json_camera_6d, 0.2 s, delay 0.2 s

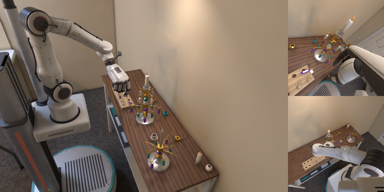R -148 -22 1258, -9 81 58, 73 45 -51, 13, tips 30 42 177, 30 95 178, 8 57 91, -14 54 84, -30 54 77. Base. Camera 945, 3 -80 -60
{"arm": {"position": [-0.148, -0.022, 1.258], "rotation": [0.674, -0.382, 0.632, 0.733, 0.447, -0.512], "gripper": 0.013, "thumb": [0.030, 0.042, 0.177], "index": [0.030, 0.095, 0.178], "middle": [0.008, 0.057, 0.091], "ring": [-0.014, 0.054, 0.084], "little": [-0.030, 0.054, 0.077]}, "base": [0.000, 0.000, 0.000]}

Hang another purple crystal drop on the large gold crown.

{"arm": {"position": [-0.176, -0.046, 1.360], "rotation": [0.662, -0.470, 0.583, 0.749, 0.413, -0.518], "gripper": 0.012, "thumb": [0.029, 0.042, 0.177], "index": [0.030, 0.095, 0.178], "middle": [0.007, 0.057, 0.091], "ring": [-0.014, 0.054, 0.083], "little": [-0.029, 0.054, 0.078]}, "base": [0.000, 0.000, 0.000]}
